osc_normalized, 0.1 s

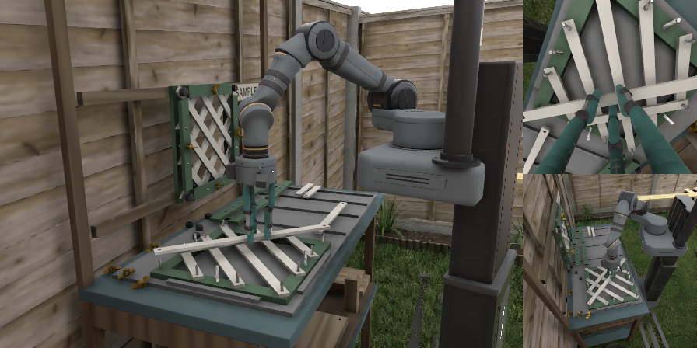R 372 260 81, 0 0 -100, 4 100 0, 35. Base. Camera -268 1095 476, 58 -78 -22, -80 -60 -1

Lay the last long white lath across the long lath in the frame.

[0.000, 0.001, -0.013, 0.000, 0.000, 0.000, 1.00, 0.000, 0.000, 0.000]
